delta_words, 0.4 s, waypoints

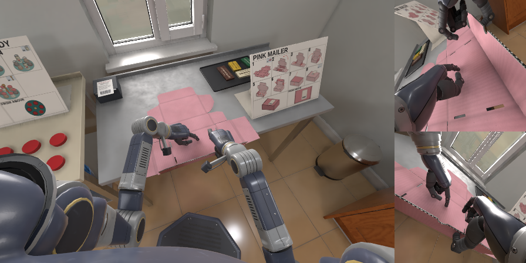R 67 602 327, -7 97 23, -32 -25 91, 36, tips 16 11 109, 15 80 111, 6 44 74, -10 40 66, -22 39 60. L -64 663 371, 3 100 2, -87 4 -50, 0, tips 32 -78 94, 28 -116 119, 5 -40 64, -10 -38 59, -22 -38 55. Base. Head 10 57. Camera 1429, 0 83 55, 100 0 0

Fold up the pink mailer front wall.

R left 18 down 6 away 46 tipaway 0 close 4t501504499i500500500m500500500r500500500l500500500 L left 1 down 8 near 2 tipnear 1 tipleft 2t501499500i500516506m500500500r500500500l501500500 B500500500
